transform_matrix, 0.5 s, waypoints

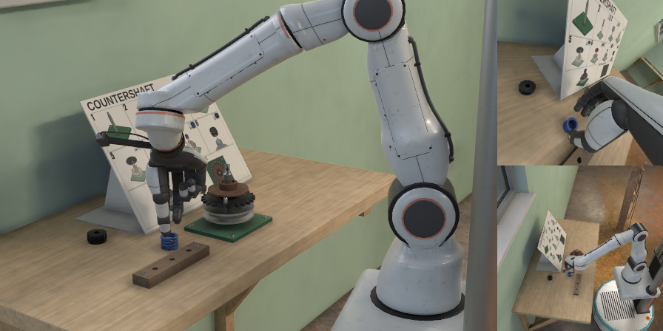R 573 -32 61, 0 0 -100, 28 -96 0, 44, tips 21 34 176, 34 99 178, 9 99 178, -14 57 94, -31 56 85. Base. Camera -124 1343 652, 34 -89 -30, -94 -35 -2
matrix: 0.961 0.275 0.004 0.573 0.275 -0.961 0.000 -0.032 0.004 0.002 -1.000 0.061; gripper: 0.044; thumb: 0.021 0.034 0.176; index: 0.034 0.099 0.178; middle: 0.009 0.099 0.178; ring: -0.014 0.057 0.094; little: -0.031 0.056 0.085
base: 0.000 0.000 0.000

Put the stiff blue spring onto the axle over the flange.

matrix: 0.961 0.275 -0.002 0.573 0.275 -0.961 0.006 -0.031 -0.001 -0.006 -1.000 0.030; thumb: 0.021 0.033 0.176; index: 0.033 0.099 0.178; little: -0.030 0.056 0.084
